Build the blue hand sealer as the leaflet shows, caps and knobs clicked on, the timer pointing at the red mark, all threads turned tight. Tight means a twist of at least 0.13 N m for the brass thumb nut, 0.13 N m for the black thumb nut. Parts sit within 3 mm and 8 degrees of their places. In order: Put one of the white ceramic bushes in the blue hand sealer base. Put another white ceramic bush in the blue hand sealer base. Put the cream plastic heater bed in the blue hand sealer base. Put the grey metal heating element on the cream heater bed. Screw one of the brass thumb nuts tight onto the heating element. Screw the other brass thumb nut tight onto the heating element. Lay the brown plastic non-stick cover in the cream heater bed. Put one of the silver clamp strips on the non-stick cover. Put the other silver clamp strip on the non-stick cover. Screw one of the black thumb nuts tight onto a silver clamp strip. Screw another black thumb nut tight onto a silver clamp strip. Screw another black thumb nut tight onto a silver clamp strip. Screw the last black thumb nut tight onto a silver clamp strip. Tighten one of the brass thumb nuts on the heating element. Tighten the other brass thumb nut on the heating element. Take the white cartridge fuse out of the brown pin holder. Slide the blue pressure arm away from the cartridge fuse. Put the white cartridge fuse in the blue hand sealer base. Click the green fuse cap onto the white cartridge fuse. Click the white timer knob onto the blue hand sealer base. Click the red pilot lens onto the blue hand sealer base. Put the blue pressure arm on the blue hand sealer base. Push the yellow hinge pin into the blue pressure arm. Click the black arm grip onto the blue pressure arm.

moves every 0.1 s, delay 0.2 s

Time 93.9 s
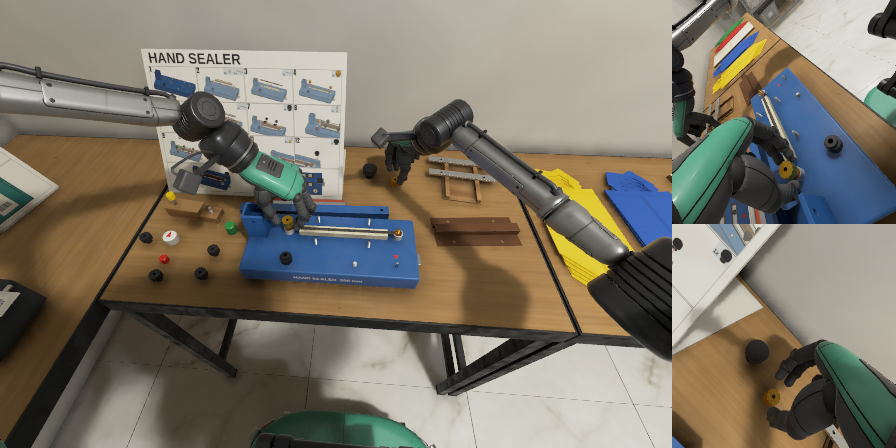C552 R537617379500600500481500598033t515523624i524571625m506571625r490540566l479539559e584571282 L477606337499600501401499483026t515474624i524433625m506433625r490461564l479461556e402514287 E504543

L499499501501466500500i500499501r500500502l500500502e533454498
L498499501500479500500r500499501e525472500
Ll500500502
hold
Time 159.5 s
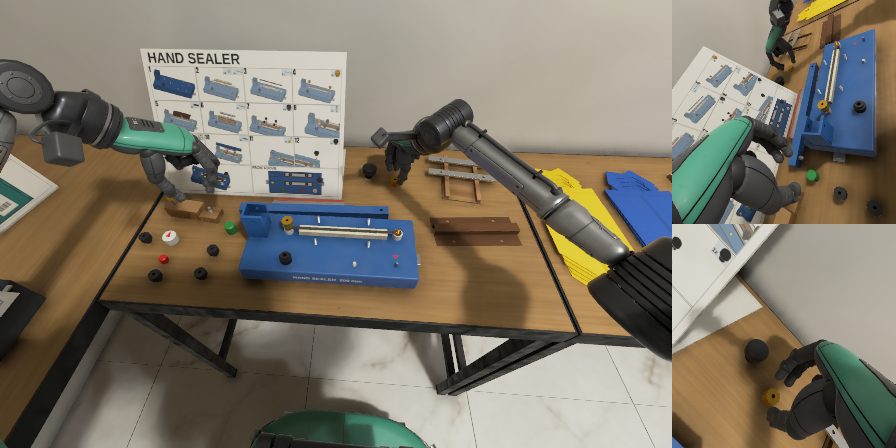C552 R536617379500600500481500598033t515523624i524571625m506571625r490540566l479539559e584571281 L441586338499600500419500442031t515476625i524430625m507430625r490460566l479461560e393577258 E504543

hold
hold
R500502499500499500500 L504500499500497500500
R499505498499499500500 L509501499500493500500
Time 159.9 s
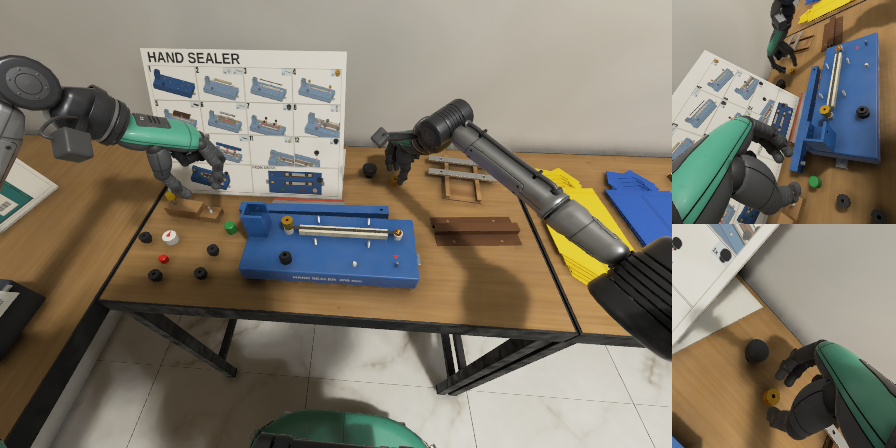C552 R536617378500600500481500598033t515523624i524571625m506571625r490540566l479539559e584571281 L442586338499600501419500441031t515476625i524430625m507430625r490460566l479461560e394578258 E504543

R499508498 L516503499500488500500
R500508499t500504500i500498500m500497500 L522504499500484500500
R501508500t500506500i500496500m500495500 L526504498500482500500
R500506500t500506500m500495500 L528504497501481500500
